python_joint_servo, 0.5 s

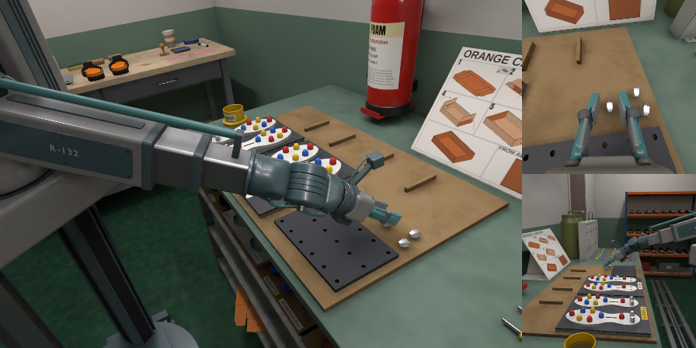R joints -24 71 58 58 46 -28 122, 665 362 52, 52 61 -60, 76 -65 0, 31. Torso joints 706. Base. Camera 740 -208 525, -46 70 -54, 87 47 -12
arm.servo_j([-0.424, 1.238, 0.058, 0.058, 0.799, -0.491, 2.136])
arm.gripper.move(0.031)
torso.move(0.706)
base.move(0.000, 0.000, 0.000)

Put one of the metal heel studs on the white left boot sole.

arm.servo_j([-0.434, 1.218, 0.062, 0.061, 0.746, -0.469, 2.192])
